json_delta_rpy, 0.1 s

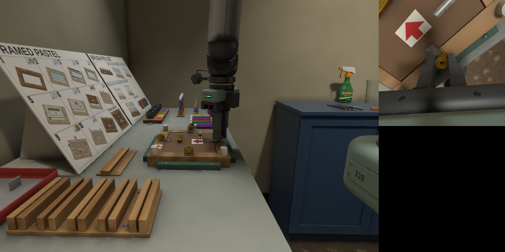R 325 -303 45, 0 0 -100, -62 -79 0, 18. Base. Camera 392 326 219, 2 -97 -23, -100 -2 0

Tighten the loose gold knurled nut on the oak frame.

{"arm": {"position": {"x": -0.1, "y": 0.0, "z": 0.0}, "rotation": {"roll": -0.1, "pitch": -0.3, "yaw": -5.0}, "grip": 0.28}}
